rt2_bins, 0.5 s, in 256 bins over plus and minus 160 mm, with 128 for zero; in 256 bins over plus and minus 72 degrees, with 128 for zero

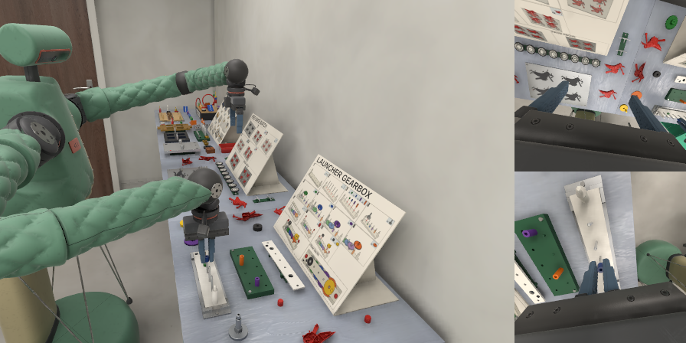R 540 -523 73, 0 0 -100, -100 -3 0, 11. L 729 -24 300, 0 0 -100, 0 -100 0, 110. Base. Camera 452 -1259 613, 27 89 -37, 96 -28 3

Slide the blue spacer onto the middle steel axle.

0 128 128 97 128 128 128 254 128 128 128 128 128 128 0 128 128 128
